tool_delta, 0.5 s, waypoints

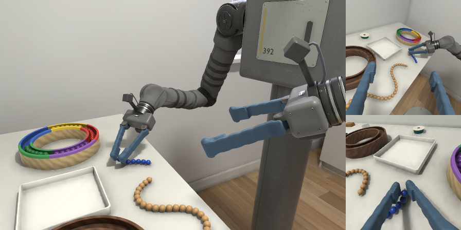R -164 387 647, -37 53 -76, -90 0 44, 13. L 95 187 409, -75 46 48, 50 -8 86, 124. Camera 1214, 0 36 93, 100 0 0

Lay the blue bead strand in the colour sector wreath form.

R602565445498501502497 L500500500
